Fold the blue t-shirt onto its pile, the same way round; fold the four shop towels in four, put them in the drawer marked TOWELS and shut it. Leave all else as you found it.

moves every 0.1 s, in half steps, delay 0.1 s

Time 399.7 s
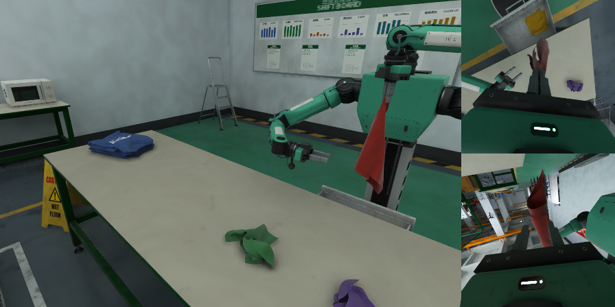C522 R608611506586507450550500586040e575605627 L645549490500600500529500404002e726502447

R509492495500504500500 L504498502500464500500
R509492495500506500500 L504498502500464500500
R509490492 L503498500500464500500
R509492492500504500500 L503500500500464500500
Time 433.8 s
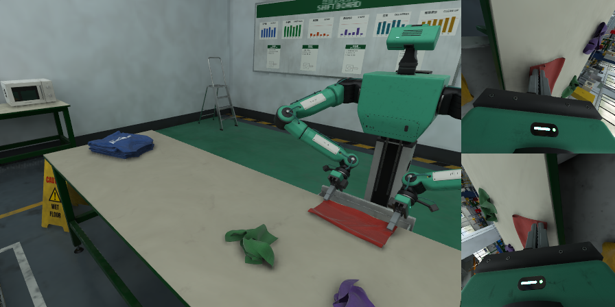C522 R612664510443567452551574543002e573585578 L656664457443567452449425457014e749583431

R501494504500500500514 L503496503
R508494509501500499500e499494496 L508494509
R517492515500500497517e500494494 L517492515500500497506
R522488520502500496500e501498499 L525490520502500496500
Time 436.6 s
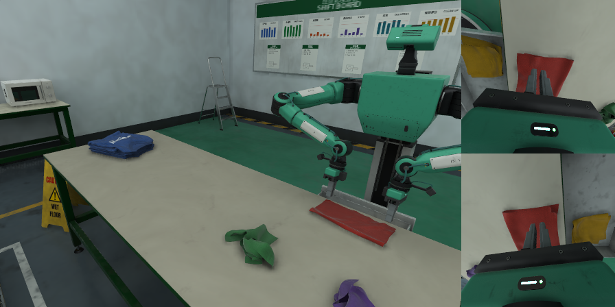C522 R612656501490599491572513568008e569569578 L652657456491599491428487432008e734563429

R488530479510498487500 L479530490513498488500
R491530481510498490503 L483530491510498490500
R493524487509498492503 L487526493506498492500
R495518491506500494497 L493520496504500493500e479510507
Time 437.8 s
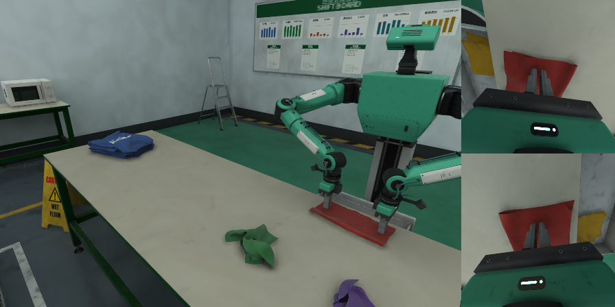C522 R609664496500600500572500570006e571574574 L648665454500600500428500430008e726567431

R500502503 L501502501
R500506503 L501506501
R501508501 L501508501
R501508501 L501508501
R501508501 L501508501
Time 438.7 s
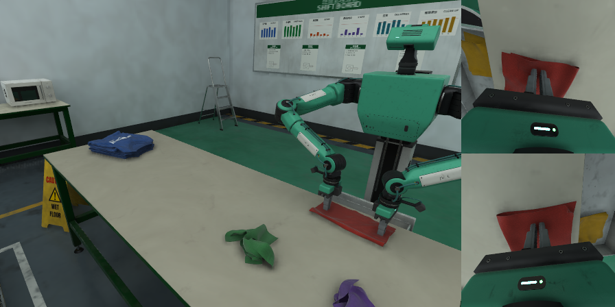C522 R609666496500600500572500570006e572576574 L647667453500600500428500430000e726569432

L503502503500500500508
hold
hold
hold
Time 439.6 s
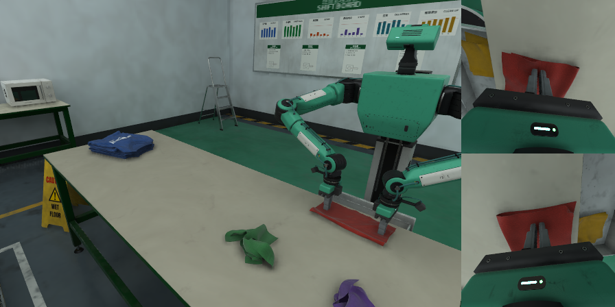C522 R610666497500600500572500570006e572575574 L649667455500600500428500430006e727569432

R517502520 L522502523
R517502517 L522502520
R517502517 L524502522
R517502517 L522502523e504498499
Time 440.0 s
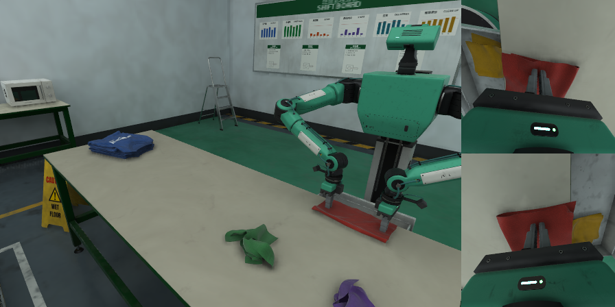C522 R613666500500600500572500570006e571576575 L653667459500600500428500430006e729569431

R517500520 L522502523
R517500520 L522502523
R517500517 L524502522
R515500516 L524502522
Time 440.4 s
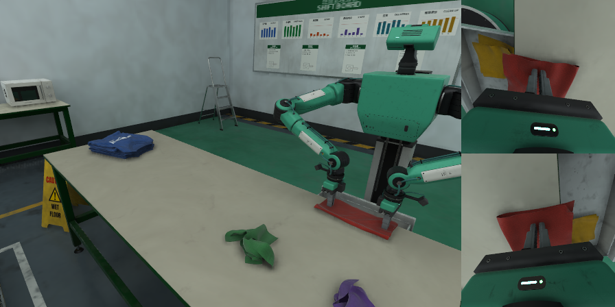C522 R616666503500600500572500570006e571576576 L657667464500600500428500430006e731568430

R515500516 L519502520
R512500516 L518502519
R510500513e500496497 L515502516
R508500509 L512502513
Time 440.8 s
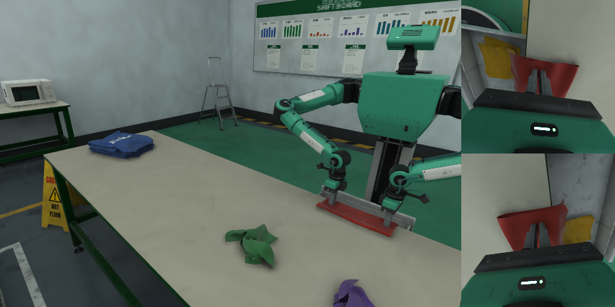C522 R619666506500600500572500570006e570576577 L661667468500600500428500430006e733569430

hold
hold
hold
hold
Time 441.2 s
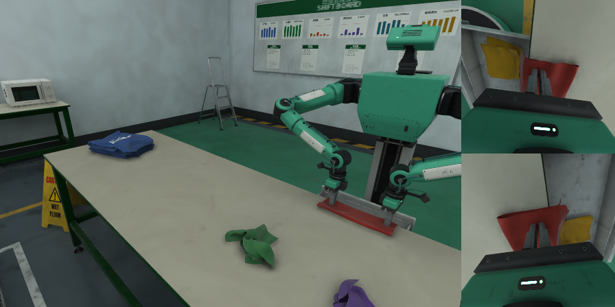C522 R619666507500600500572500570006e570575577 L661667468500600500428500430006e733569430

hold
hold
hold
hold
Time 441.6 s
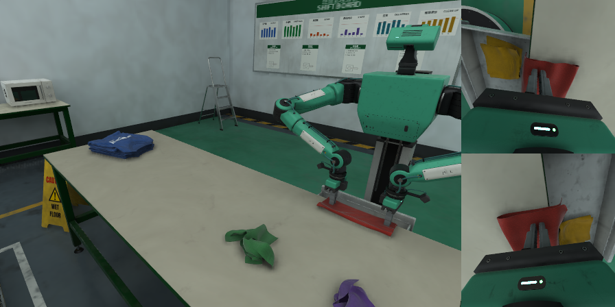C522 R619666507500600500572500570006e570575577 L661667468500600500428500430006e733569430

hold
hold
hold
hold
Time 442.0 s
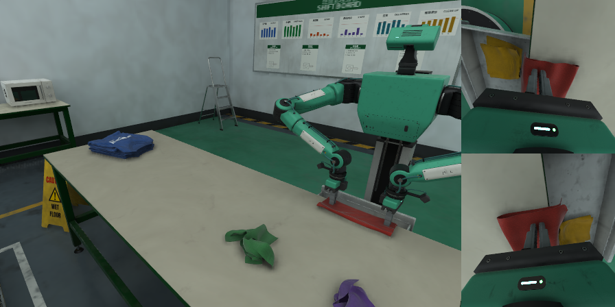C522 R619666507500600500572500570006e570575577 L661667468500600500428500430006e733569430

hold
hold
hold
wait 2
R501500501497500497500 L500488503500500500504
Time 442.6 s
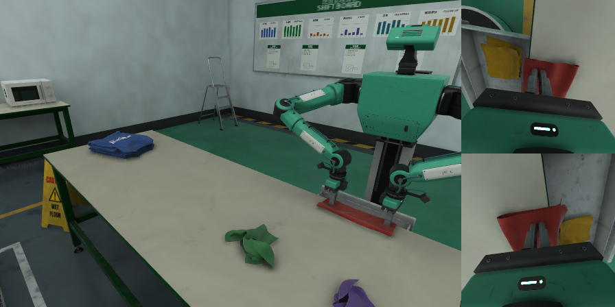C522 R619666507500600500572500570006e570575577 L661667468500600500428500430006e733569430

R501500501494500494500 L496472501500500500508
R500500503492500491500 L487460501e489474500
R500498503489500491500 L480456502500500500507e480474502
R500500503490500493500 L469464505
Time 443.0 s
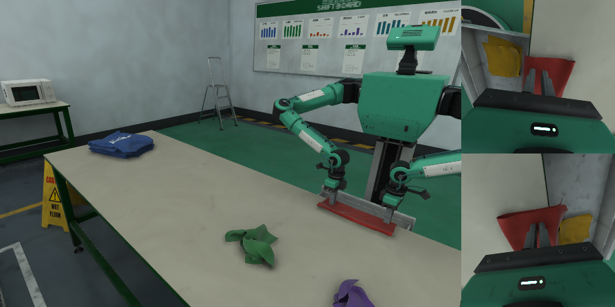C522 R619666507505600495572500570006e569576581 L659660468500600500429500430021e732564430

R501500501493500493500 L460478508500500500507
R501500501493500493500 L452488513
R501500501493500493500 L444490517500498500506
R501500501494500494500 L440490518
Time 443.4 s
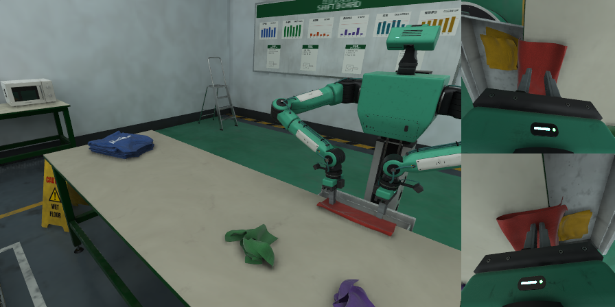C522 R619666507510599490572500570006e568577586 L648657470500600500429500430034e723564432

R501500501494500494500 L439492520500498500506
R501500501494500494500 L440494518
R501500501493500496500 L443498519500500500503e443506524
R501500501493500496500 L452506516e450508523
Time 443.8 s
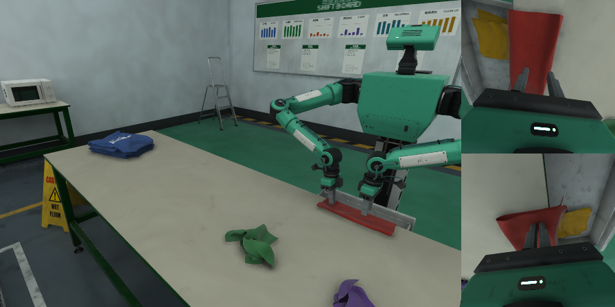C522 R619666507514598486572500570006e567578589 L635656474501600500429501429043e711565437

R501500501494500494500 L460514513
L470516509
R503500500499500499500 L480514508
R503500500499500499500 L491508503
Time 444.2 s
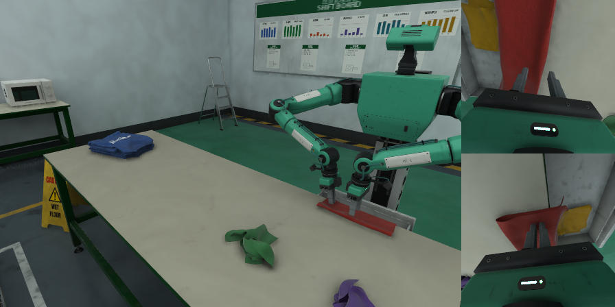C522 R619666507516597483572500570006e566578591 L628659475501600500429501429043e705568440

L499502501
hold
hold
L503502500
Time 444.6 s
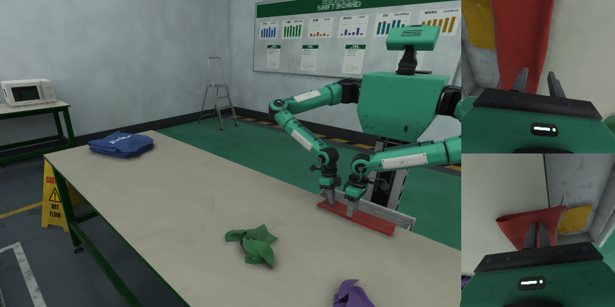C522 R619666507517597483572500570006e566579591 L628660476500600500429500429043e704568440

L500506500
L500512500501500499500
L501516501
L503518500501500499500
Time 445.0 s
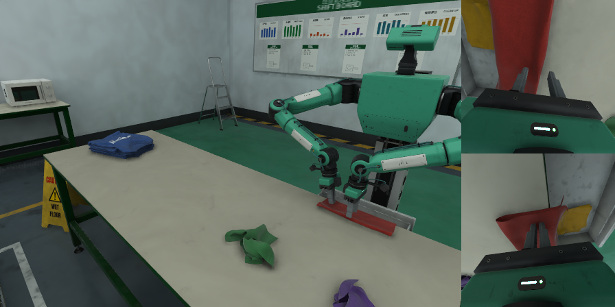C522 R619666507517597483572500570006e566579591 L627662476501600501429501429043e704570441

L503518500501500499500
L500516500
L500514500501500499500
L501512501
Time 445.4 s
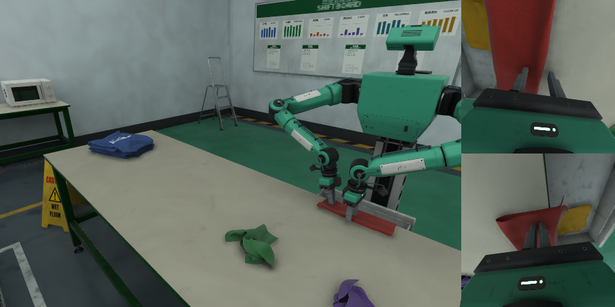C522 R619666507517597483572500570006e566579591 L627666475502600502429503429043e703573442

L501508501
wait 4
L501502501
L501504501
hold
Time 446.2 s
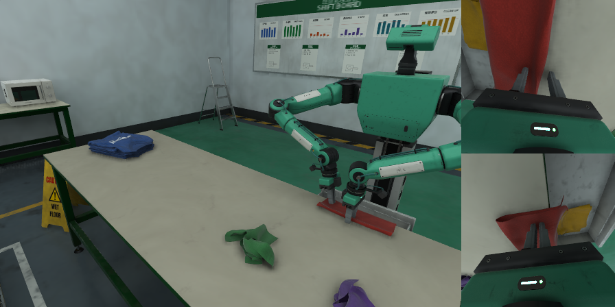C522 R619666507517597483572500570006e566579591 L627668476502600502429503429043e703574442

hold
L506504503501500499495
L507502504501500499489
L508502506501500499500
L507502507501500499493
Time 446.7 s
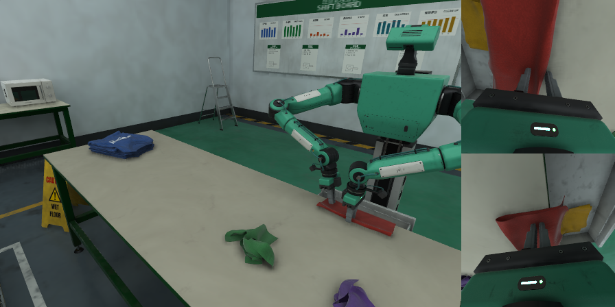C522 R619666507517597483572500570006e566579591 L628668476503600503429504429025e703574442

L508502509503500497500
L510502507503500497492
L510502507503500497500
L508502506504500496493e499498501
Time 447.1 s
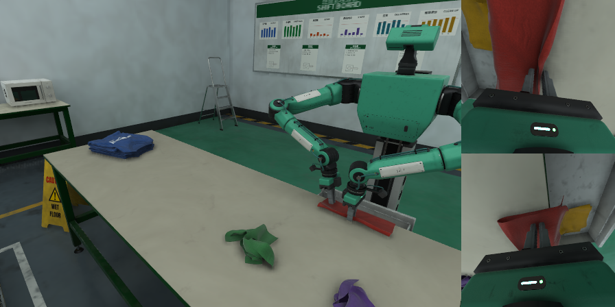C522 R619666507517597483572500570006e566579591 L629668477505600505429507429018e703574442

L508502506506500494500
L508502506507500493497
L510502507512500489500
L508502506514500486500
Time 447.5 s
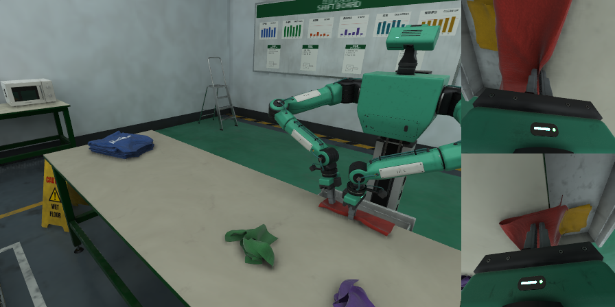C522 R619666507517597483572500570006e566579591 L630668478510599510430514430006e703575442

L507502504512500489500
hold
hold
L506504506499500499495
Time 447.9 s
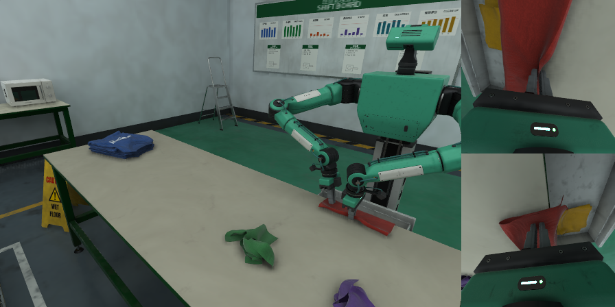C522 R619666507517597483572500570006e566579591 L630667478514598515431521431006e702576443

hold
L506502503
hold
hold
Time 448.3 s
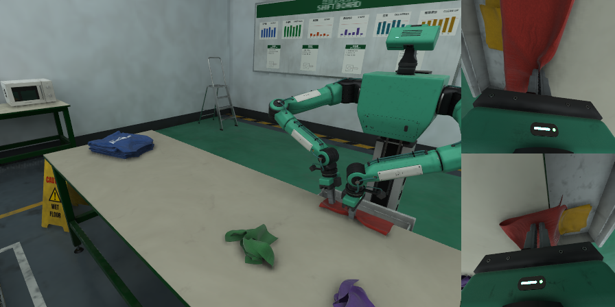C522 R619666507517597483572500570006e566579591 L631668479515598514431521431002e702576443

hold
hold
hold
hold
